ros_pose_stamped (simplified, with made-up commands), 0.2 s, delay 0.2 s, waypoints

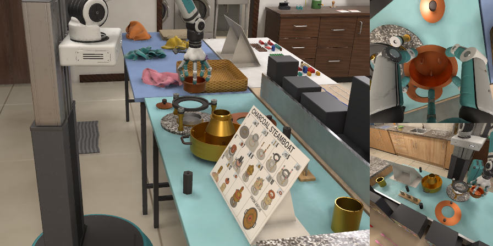R 491 360 177, 1 1 -100, 96 27 1, 104, tips 0 -58 147, 56 -19 146, 35 49 146, -37 51 147, -59 -19 147. Base. Camera 325 -1762 847, 5 92 -39, 100 -5 2
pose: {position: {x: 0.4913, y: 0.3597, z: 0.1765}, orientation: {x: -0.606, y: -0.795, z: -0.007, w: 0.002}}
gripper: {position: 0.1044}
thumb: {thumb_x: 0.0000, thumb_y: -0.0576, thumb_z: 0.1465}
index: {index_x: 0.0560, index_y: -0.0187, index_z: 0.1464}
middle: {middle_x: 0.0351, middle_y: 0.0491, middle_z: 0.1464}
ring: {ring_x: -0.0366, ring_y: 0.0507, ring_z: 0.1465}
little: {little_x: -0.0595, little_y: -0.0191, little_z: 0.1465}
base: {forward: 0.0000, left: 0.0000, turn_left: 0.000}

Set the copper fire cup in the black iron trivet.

pose: {position: {x: 0.4723, y: 0.2540, z: 0.2055}, orientation: {x: -0.481, y: -0.877, z: -0.003, w: -0.002}}
gripper: {position: 0.0897}
thumb: {thumb_x: 0.0000, thumb_y: -0.0457, thumb_z: 0.1447}
index: {index_x: 0.0394, index_y: -0.0124, index_z: 0.1445}
middle: {middle_x: 0.0241, middle_y: 0.0336, middle_z: 0.1443}
ring: {ring_x: -0.0271, ring_y: 0.0374, ring_z: 0.1454}
little: {little_x: -0.0437, little_y: -0.0148, little_z: 0.1455}
